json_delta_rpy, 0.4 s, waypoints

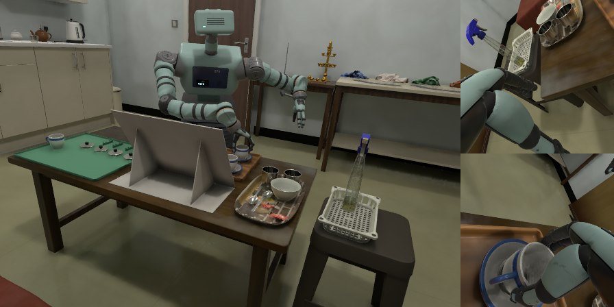R 546 144 54, 0 -1 -100, -22 98 -1, 53, tips 13 6 105, 18 71 106, 3 71 105. L 450 420 165, 0 0 -100, -100 0 0, 81, tips 13 11 103, 18 -89 104, 3 -89 105. Base. Camera 1735 -55 497, -93 11 -36, 10 99 6

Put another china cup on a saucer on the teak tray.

{"right": {"position": {"x": 0.0, "y": -0.1, "z": -0.5}, "rotation": {"roll": 0.0, "pitch": -0.2, "yaw": -0.1}, "grip": 0.79, "thumb": {"thumb_x": 0.2, "thumb_y": -6.7, "thumb_z": -0.1}, "index": {"index_x": 0.1, "index_y": 6.6, "index_z": 0.0}, "middle": {"middle_x": 0.0, "middle_y": 7.1, "middle_z": 0.0}}, "left": {"position": {"x": 0.0, "y": -0.9, "z": 0.7}, "rotation": {"roll": 0.0, "pitch": -0.5, "yaw": 0.2}, "thumb": {"thumb_x": -0.1, "thumb_y": -0.6, "thumb_z": 0.1}, "index": {"index_x": -0.1, "index_y": 0.6, "index_z": 0.1}, "middle": {"middle_x": 0.0, "middle_y": -0.2, "middle_z": 0.0}}, "base": {"forward": 0.1, "left": 0.5, "turn_left": 0.0}}
